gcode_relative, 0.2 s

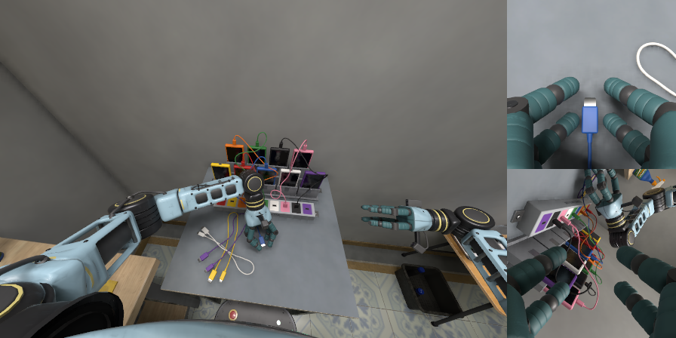R 410 -310 150, 9 97 -21, -58 22 78, 41, tips 19 -29 131, 19 29 131, -19 29 131, -19 -29 131. L 333 3 26, -52 -24 -82, -43 90 0, 20, tips 19 18 131, 19 -18 131, -19 -19 131, -19 19 131. Base. Camera 131 8 621, 66 9 -75, 13 -99 0

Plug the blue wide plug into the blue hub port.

T1 G91 G1 X0.0 Y0.0 Z0.0 A0.0 B0.0 C0.0 S41.3
T2 G91 G1 X0.0 Y-0.4 Z0.2
